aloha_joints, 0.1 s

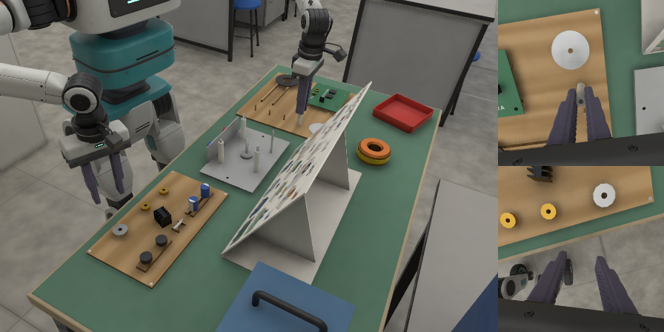R joints 101 75 -115 121 -95 76 -120, 366 -341 35, 0 0 -100, -25 -97 0, 45. L joints 95 39 -104 84 95 -79 53, 528 233 60, 0 0 -100, 17 -99 0, 13. Torso joints 387. Base. Camera 988 -679 686, -43 62 -65, 79 61 5
[1.658, 0.686, -1.821, 1.466, 1.664, -1.386, 0.931, 0.10, 1.767, 1.306, -2.008, 2.106, -1.654, 1.334, -2.088, 0.35, 0.387, 0.000, 0.000, 0.000]

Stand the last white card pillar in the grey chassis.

[1.718, 0.670, -1.813, 1.467, 1.706, -1.435, 0.942, 0.00, 1.766, 1.305, -2.008, 2.104, -1.655, 1.332, -2.089, 0.35, 0.388, 0.000, 0.000, 0.000]
